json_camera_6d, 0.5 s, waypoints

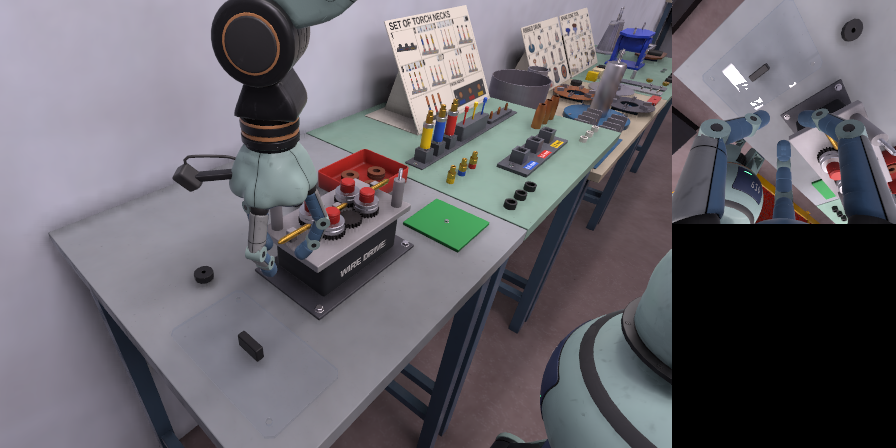R -71 34 519, -3 81 59, 30 -56 77, 38, tips 0 -27 147, 23 14 146, -23 13 147. Base. Camera 467, 3 -81 -59
{"arm": {"position": [-0.071, 0.034, 0.519], "rotation": [-0.954, -0.197, 0.225, 0.298, -0.558, 0.775], "gripper": 0.038, "thumb": [0.000, -0.027, 0.147], "index": [0.023, 0.014, 0.146], "middle": [-0.023, 0.013, 0.147]}, "base": [0.000, 0.000, 0.000]}

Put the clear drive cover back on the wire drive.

{"arm": {"position": [-0.108, 0.125, 0.524], "rotation": [-0.725, -0.428, 0.539, 0.688, -0.410, 0.599], "gripper": 0.038, "thumb": [0.000, -0.027, 0.147], "index": [0.023, 0.013, 0.147], "middle": [-0.023, 0.013, 0.146]}, "base": [0.000, 0.000, 0.000]}
